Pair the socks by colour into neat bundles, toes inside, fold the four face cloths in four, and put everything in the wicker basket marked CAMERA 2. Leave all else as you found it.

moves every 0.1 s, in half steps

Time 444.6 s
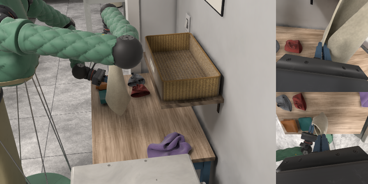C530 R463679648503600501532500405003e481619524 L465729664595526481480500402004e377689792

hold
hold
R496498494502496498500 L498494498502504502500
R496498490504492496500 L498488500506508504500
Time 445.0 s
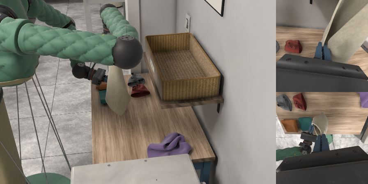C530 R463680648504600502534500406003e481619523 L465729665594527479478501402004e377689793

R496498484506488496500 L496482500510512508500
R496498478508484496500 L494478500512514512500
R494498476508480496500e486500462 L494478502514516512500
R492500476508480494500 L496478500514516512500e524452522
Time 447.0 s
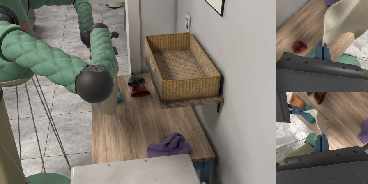C530 R457684625509593536588510453003e456625480 L457711665550578461423519439004e398645805

R490510474508480496500 L486486494514518514500
R490510476508480494500 L486486494514516514500
R488512474508480494500 L484486492514516512500
R486514474508480494500e464502464 L482486490514516512500
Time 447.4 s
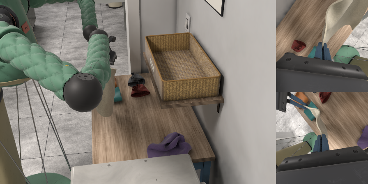C530 R456687619506590543594509467003e448627472 L454709664538585464414517451004e405638804

R486514474508480494500 L482488490514516514500
R486514474508480494500 L482488490514516514500e546468478
R486518474508480496500 L480488490514518512500e546468474
R486518474508480496500 L480486490514518512500
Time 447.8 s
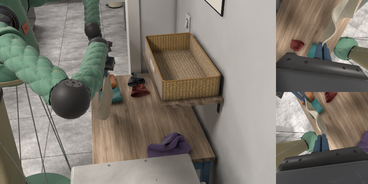C530 R453691614503587549598507482003e440628464 L450707662525592469408513464004e413632800

R486518474510480494500 L478488488514516512500
R484518474510480494500 L478488488514516512500
R484520474508480494500 L478488488514516514500
R484522474506480496500 L476488488514516514500
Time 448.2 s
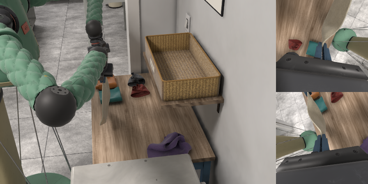C530 R450696608499584555600504497003e430629457 L446705659513596477403507476004e422627795

R484522476508480496500 L476490486514516512500
R484520476508482494500 L476492488514516512500
R486518480506484494500 L480492490512514510500
R488512486504488496500 L484492494508510508500
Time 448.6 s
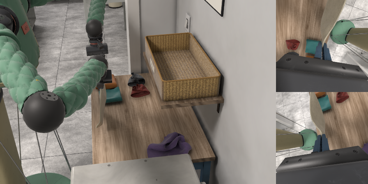C530 R448700603494581558600500510003e422629452 L442703656503599485401501487004e430624788

R492504494 L490496498504506504500
R496498500500498500500
hold
R498498504
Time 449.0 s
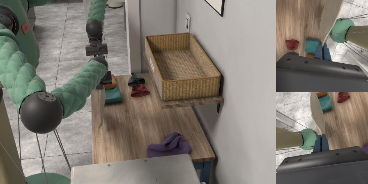C530 R447701603493581559599500511003e421629451 L442703656502599486401500489004e432623786

hold
hold
hold
hold
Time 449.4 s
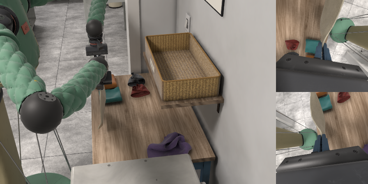C530 R447701602494581559599500511003e421629451 L442703656502599486401500489004e432623786

hold
hold
R496496504
R496496508 L498498504
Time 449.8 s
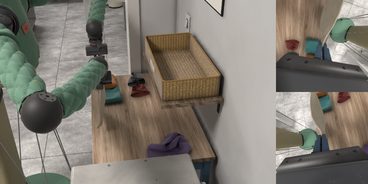C530 R447701603494581559599500511003e421629451 L442703656502599486401500489004e432623786

hold
R496498504 L496498504
hold
hold
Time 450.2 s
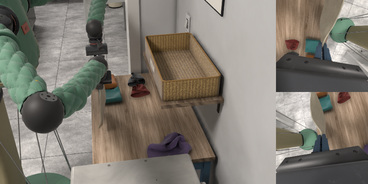C530 R447701603494581559599500511003e422630452 L441703656502599486401500489004e432623787

hold
hold
hold
hold
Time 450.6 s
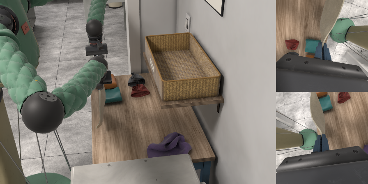C530 R447701603494581559599500511003e422630452 L441703656502599486401500489004e432623787

hold
hold
hold
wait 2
R492504500 L492506502502500502500
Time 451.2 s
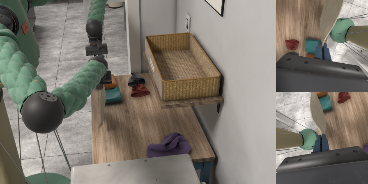C530 R447701603494581559599500511003e422630452 L441703656502599486401500489004e432623787

R488512498498500502500 L488514502
R486520496494500502500 L486520502502500504500
R488522498492498502500 L486524502502500504500e508508490
R492524500494498502500 L492524504504500504500e510506490
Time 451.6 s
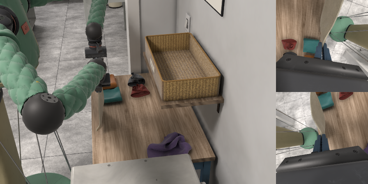C530 R445705602492583556599502511003e422631452 L439708656499599488401498489004e433625785

R498522500494500502500 L500522504
R508520502 L510520504
R520518504 L520518504500500498500
R530518504500500498500e522502514 L528518504
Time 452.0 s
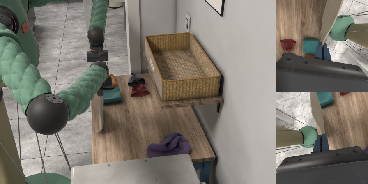C530 R447710602491584554599503511003e425633454 L442712657499599489401497489004e434627784

R532518504500500496500 L530518506500500498500
R534520506 L532520506500500498500
R530522506 L532522506
R532522506500500498500 L532524504500500498500
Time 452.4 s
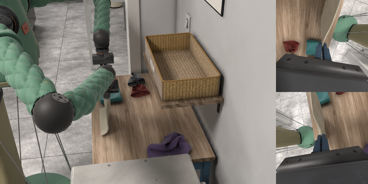C530 R455715603493584554599502511003e428634456 L449717658499599489401498489004e434629784

R534524506500500496500 L534524504500500496500
R532524506 L534524506
R532524504 L532524506500500498500e508506490
R532526506500500496500 L532526506500500496500e508508490
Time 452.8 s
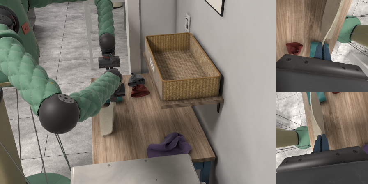C530 R462721604494584554599500511003e431636459 L457723658501599489401500489004e435631783

R532526506 L532526506e508508490
R530526506500500496500 L530528506500500496500
R532526506500500496500 L532528506500500496500
R532528504500500494500 L530526506500500496500
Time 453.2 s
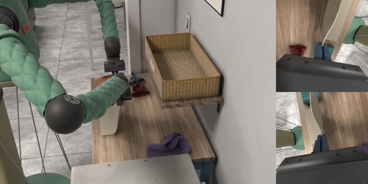C530 R470727605496584554599498511003e434639462 L464730659503599490401502489004e436633781

R530524504 L532524506500500496500
R530522506502500496500e522508520 L530524504500500496500
R530522506500500496500 L530522504500500496500
R528520504500500496500 L530520504500500496500
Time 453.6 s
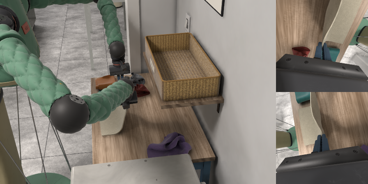C530 R477733606498584555599495511003e437641465 L471735660506599490401505489004e437636780

R526518504500500496500 L530518506500500496500
R526516504500500496500 L526514504502500496500
R528516504500500496500 L526514506502500496500
R526514504500500496500 L526514504500500496500
